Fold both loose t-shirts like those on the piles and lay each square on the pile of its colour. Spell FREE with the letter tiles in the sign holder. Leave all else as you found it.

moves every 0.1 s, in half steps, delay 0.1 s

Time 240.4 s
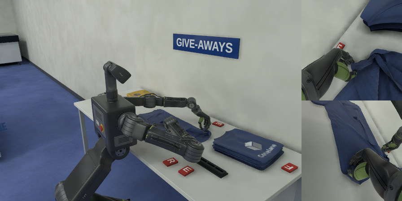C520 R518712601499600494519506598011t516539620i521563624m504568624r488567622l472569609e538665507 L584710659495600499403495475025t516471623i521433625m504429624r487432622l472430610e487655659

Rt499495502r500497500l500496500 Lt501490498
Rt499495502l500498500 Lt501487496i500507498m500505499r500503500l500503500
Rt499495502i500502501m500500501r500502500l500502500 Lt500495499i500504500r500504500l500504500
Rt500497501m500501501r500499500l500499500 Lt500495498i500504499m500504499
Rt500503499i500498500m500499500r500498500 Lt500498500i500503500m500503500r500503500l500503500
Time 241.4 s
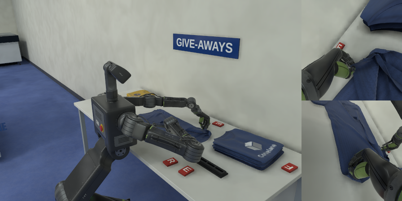C520 R518712601499600494519506598000t516548619i521557623m504562623r488561622l472563609e538665507 L584710659495600499403495475001t516456621i520442624m504438624r487440622l472438610e486655660

Rt504521487i500482492m500494498r500497500l500497500 L494498501
Rt505522486i500479491m500494498r500497500l500497500 Lt504472484i499520491m501507498r500502500l501502500
Rt504520488r500497500l500497500 Lr500502500
Rt504517490i498482493m501495499r500497500l501497500 Lt504475486i497520492r500502500l500502500
Rt506521486i501478490m501494498 Lt505471482i496522491m500509497r500502500l500502500
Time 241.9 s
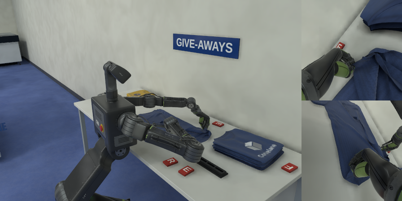C520 R518712601499600494519506598000t514554617i518558624m504555622r488557622l472559609e538665507 L584710659495600499403495475000t516453620i524443624m504442623r487444622l473442610e486656660

Rt506522485i500477490m501493498r500498500l500498500 L496496499t507470480i498524489m500510496r500502500l500502500
Rt505523485i497478490r500498500l500498500 Lt509469480i503525488m501512495r500502500l500502500
Rm501493497 Li501526488
Rt500488508i498499502m500500503r500495500l500495500 Lr500501500
Rt500489507r500495500l500495500 Lm500512495r500501500l500501500
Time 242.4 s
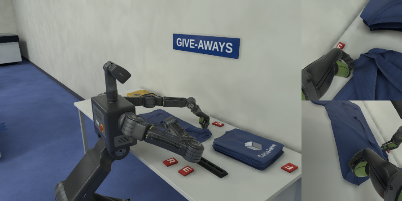C520 R518712601499600494519506598000t515556617i523554624m504555623r488554622l473555609e538665507 L583710659495600499403495475000t514452620i520443625m505442624r487447622l472445610e486656660

Ri498494500m500498502r500494500l500495500 Lt507469480i499526487
Rt500496503i499491498m500495500 Lr500501500
Ri499490498m500494500 Lm501512494l500501500
Rt501499501i499492497m500496499 Lm501513494r500501500
R497498500t503514493i497483493m501494496
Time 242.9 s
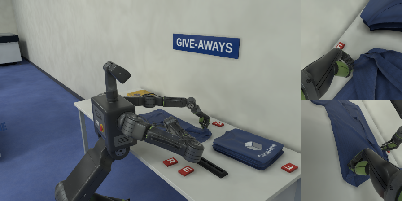C520 R518711601499600494519506598000t514549623i523554627m504551626r488547622l472549609e538665507 L583710659495600499403495475000t515451620i521443626m504442625r487448622l472446610e486656660

Rt506533482i496474488m501488493
Rt508542473i496470484m501485491
R497492500i496471484 L498490499
R498486499i496473485 L497482498
R498482496m501484491 L498476496
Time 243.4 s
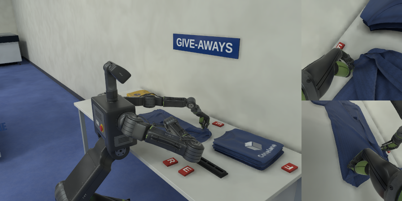C520 R518711601499600494519506598000t514552623i522549625m504551626r488547622l472549609e538664507 L584710659495600499403495475000t515451620i521443626m505442625r487449622l472447610e486655660

R497486498 L497480498
hold
hold
hold
Rt501490502i500502501m500500499r500504500l500504500
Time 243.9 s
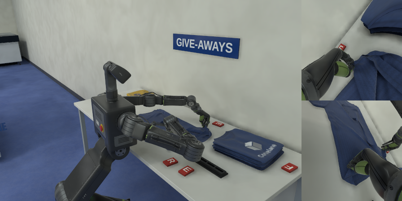C520 R518709600499600494519506598000t513553622i522549625m503551626r488547622l472549609e538663507 L584706658495600499403495475000t515451620i521443626m505442625r487449622l472447610e486654661

hold
Rt500491501i500501500m500500499
Rt500496500i500499500m500499500
Rt500498499i500498499
Rt500497500i501500500m500500501
